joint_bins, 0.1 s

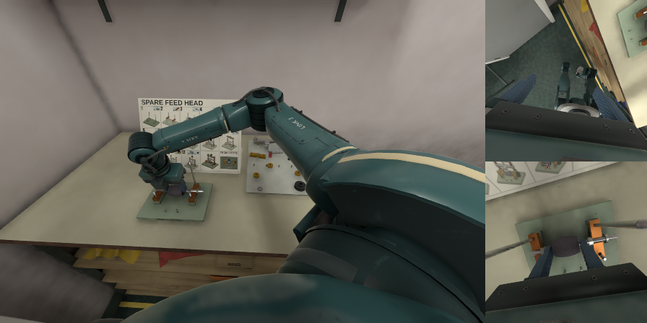R joints 93 27 -104 92 -102 82 112, 516 -131 905, 18 -18 -97, -70 -71 0, 52. L joints 136 50 -98 122 130 -98 72, 305 177 1164, 0 0 -100, 0 -100 0, 110. Torso joints 389. Base. Head -42 40. Camera 92 -57 1327, 57 -51 -64, -67 -74 0

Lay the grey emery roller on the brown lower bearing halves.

128 128 128 128 128 128 128 145 128 128 128 128 128 128 128 255 128 128 128 128 128 128
